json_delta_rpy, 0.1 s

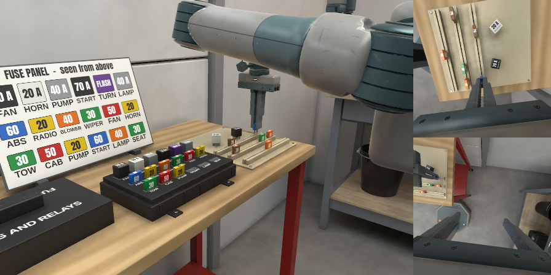R 412 -441 1155, 0 0 -100, 0 -100 0, 128. L 536 -149 915, 0 0 -100, 100 3 0, 7. Base. Camera -34 766 1212, 62 -72 -31, -76 -65 1

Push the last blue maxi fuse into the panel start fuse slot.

{"left": {"position": {"x": -3.9, "y": 22.1, "z": 4.7}, "grip": 0.00}}
